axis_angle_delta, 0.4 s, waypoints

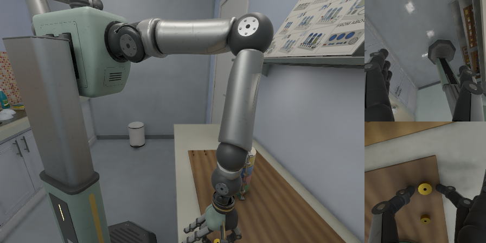R -47 -588 845, 1 0 -100, -37 93 0, 38, tips 0 -29 145, 23 102 129, 0 27 147, -23 98 133. L 430 360 1371, 0 0 -100, 0 -100 0, 126, tips 0 76 145, 23 -74 147, 0 -74 147, -23 -74 147. Base. Camera -412 -632 1367, 85 40 -35, 44 -90 2

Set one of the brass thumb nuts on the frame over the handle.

right position: -0.1 0.0 0.0; gripper: 1.5; thumb: 0.0 1.3 0.0; index: 0.0 0.0 0.0; middle: 0.0 -1.3 0.0; ring: 0.0 0.5 -0.5
left position: 0.0 0.0 0.0; rotation: -0.60 -0.80 -0.03 0.1
base: 0.0 0.0 0.0
